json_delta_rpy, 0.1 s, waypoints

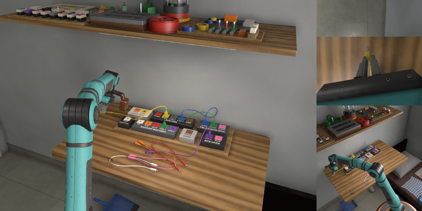R 706 507 53, -12 25 -96, 90 43 0, 11. Base. Camera -248 -594 864, 71 52 -48, 59 -81 1

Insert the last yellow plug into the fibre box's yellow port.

{"arm": {"position": {"x": 1.2, "y": -1.6, "z": 6.0}, "rotation": {"roll": -0.9, "pitch": -0.5, "yaw": 3.5}, "grip": 0.08}, "base": {"forward": 0.3, "left": 0.0, "turn_left": 0.0}}
